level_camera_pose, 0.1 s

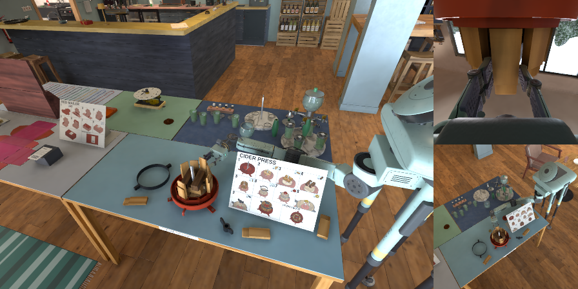R -89 811 865, -59 -1 -81, 81 0 -59, 41. Base. Camera 952, -2 62 79, 100 4 0
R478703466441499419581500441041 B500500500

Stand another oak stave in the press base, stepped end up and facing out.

R478705466441499419581500441032
